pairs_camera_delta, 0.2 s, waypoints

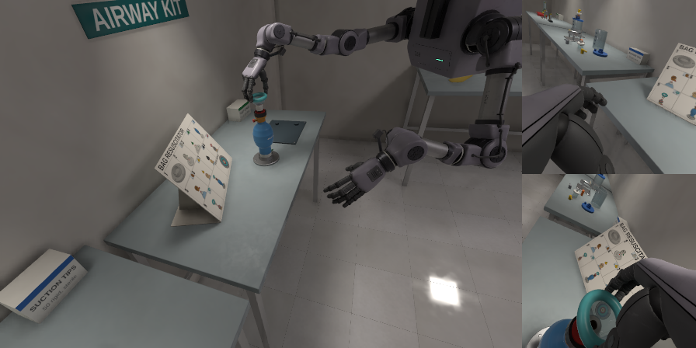R -12 -326 995, 12 79 60, -72 49 -50, 73, tips 15 3 125, 25 93 126, 5 91 126, -11 40 61, -27 37 56. L 251 22 788, -51 27 82, 63 -53 57, 96, tips 15 26 117, 27 -119 116, 5 -119 117, -17 -119 114, -42 -113 95. Base. Camera 654, -12 -79 -60

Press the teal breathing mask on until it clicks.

R: position x=-1 y=-4 z=-3 rotation rx=+0.0 ry=-0.1 rz=+0.1 grip=-15 thumb thumb_x=+1 thumb_y=+15 thumb_z=+0 index index_x=+0 index_y=-7 index_z=+1 middle middle_x=+0 middle_y=-8 middle_z=-1 ring ring_x=+0 ring_y=+0 ring_z=-2 little little_x=+0 little_y=+0 little_z=-1 | L: position x=+0 y=+0 z=+0 thumb thumb_x=+0 thumb_y=+0 thumb_z=+0 index index_x=+0 index_y=+0 index_z=+0 ring ring_x=+0 ring_y=+0 ring_z=+0 little little_x=+0 little_y=-1 little_z=+0 | base forward=+0 left=+0 turn_left=+0.0
